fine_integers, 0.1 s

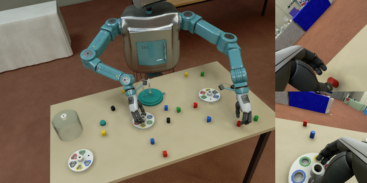R 631 -73 35, 8 40 -91, 98 -21 0, 42, tips 15 18 124, 24 75 125, 6 76 125. L 702 425 55, 0 0 -100, -97 -24 0, 30, tips 15 -24 125, 24 -69 125, 7 -69 125. Base. Camera 1497 9 941, -77 -8 -64, -2 99 -10
63133,-7286,3477,-22117,-17812,-4631,4206,1519,1832,12443,2368,7522,12517,613,7553,12519,70206,42462,5464,-24685,19377,3,2987,1523,-2449,12450,2394,-6937,12525,685,-6936,12534,0,0,0

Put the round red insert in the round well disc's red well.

63133,-7284,3178,-22101,-17816,-4644,4236,1532,1798,12448,2377,7465,12527,610,7522,12527,70207,42465,5456,-24684,19379,-1,2996,1525,-2536,12402,2391,-6933,12510,689,-6951,12540,0,-3,1
